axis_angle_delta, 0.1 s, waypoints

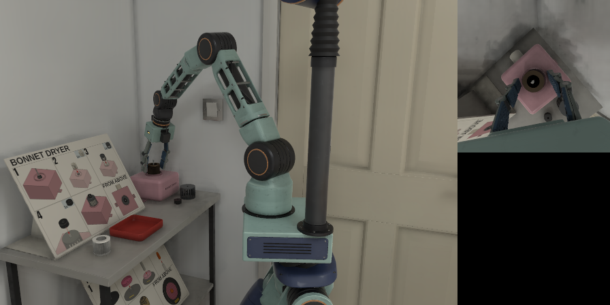R 457 -432 121, 24 -24 -94, -71 -70 0, 70. Base. Camera 87 1095 527, 5 -97 -22, -100 -5 0

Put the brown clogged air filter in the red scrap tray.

position: 0.0 0.1 0.0; gripper: 4.2
base: 0.0 0.0 0.0
